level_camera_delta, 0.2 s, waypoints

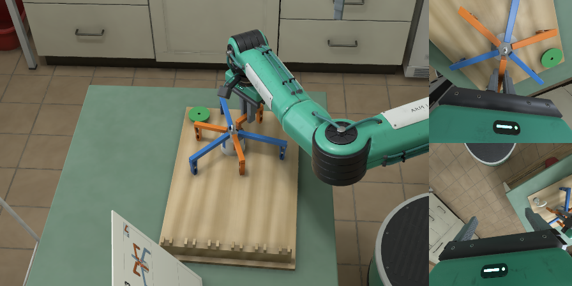R 293 914 1341, 0 100 0, -42 0 -91, 110. L 50 1104 1145, 1 100 1, -67 0 74, 11. Camera 2032, -2 72 69, 100 3 0

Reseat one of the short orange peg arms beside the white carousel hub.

R500500500 L500504500500500500489
